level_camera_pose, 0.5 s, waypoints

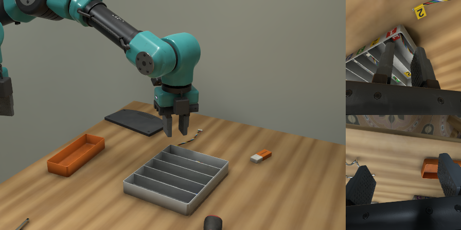R -374 382 827, 0 100 0, 15 0 99, 94. L 13 452 941, -1 100 0, 95 1 30, 28. Camera 1352, 1 40 91, 100 -2 0
R407596457500600500515500599094 L503613485499600500595501530028

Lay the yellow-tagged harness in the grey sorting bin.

L516615513499600500593501464028
